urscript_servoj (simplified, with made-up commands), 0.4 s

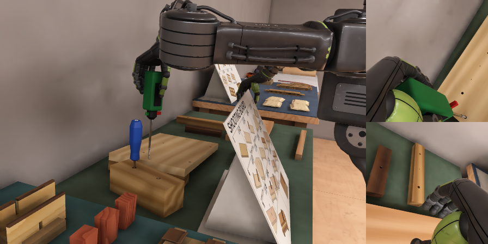R joints 74 88 -87 121 51 -56 58, 428 -405 143, 0 -1 -100, 98 -21 0, 47, tips 15 15 125, 21 78 125, 4 78 125, -12 79 122, -27 80 109. L joints 88 45 -79 107 66 -77 43, 524 154 247, -3 8 -100, -95 31 6, 35, tips 15 -19 124, 21 -69 126, 4 -69 126, -13 -68 122, -28 -65 110. Torso joints 446. Base. Camera 23 909 408, 46 -85 -26, -87 -49 7
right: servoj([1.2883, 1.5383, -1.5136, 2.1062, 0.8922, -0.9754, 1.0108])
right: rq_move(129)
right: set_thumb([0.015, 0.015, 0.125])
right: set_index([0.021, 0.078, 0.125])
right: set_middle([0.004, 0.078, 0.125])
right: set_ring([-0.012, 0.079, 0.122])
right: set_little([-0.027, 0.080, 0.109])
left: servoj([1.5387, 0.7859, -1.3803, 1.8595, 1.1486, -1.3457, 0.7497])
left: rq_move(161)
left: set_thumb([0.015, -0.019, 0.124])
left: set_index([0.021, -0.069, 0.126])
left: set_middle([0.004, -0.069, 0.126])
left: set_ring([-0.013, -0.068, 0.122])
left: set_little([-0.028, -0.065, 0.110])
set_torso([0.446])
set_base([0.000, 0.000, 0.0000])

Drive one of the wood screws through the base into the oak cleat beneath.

right: servoj([1.2902, 1.5386, -1.5117, 2.1070, 0.8945, -0.9779, 1.0093])
right: rq_move(128)
left: servoj([1.5276, 0.7916, -1.3917, 1.8650, 1.1343, -1.3300, 0.7550])
left: rq_move(201)
left: set_thumb([0.019, -0.069, 0.102])
left: set_index([0.020, -0.040, 0.115])
left: set_middle([0.004, -0.053, 0.120])
left: set_ring([-0.011, -0.060, 0.120])
set_base([0.000, 0.000, 0.0001])
